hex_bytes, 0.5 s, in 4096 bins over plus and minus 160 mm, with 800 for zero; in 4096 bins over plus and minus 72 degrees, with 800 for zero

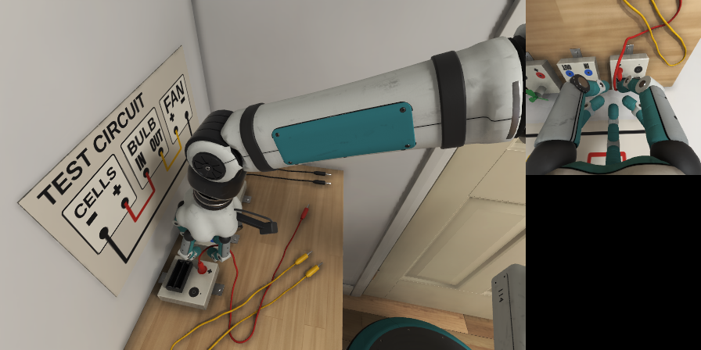R -114 462 273, -24 97 5, -91 -21 -36, 30, tips 0 -24 146, 22 -7 146, 14 19 146, -13 19 146, -22 -7 146. Camera 1452, -1 72 69, 100 1 0

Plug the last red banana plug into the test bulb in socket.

6EA4967356816F4AA6C938007F1806800800800800800800800800800800800800
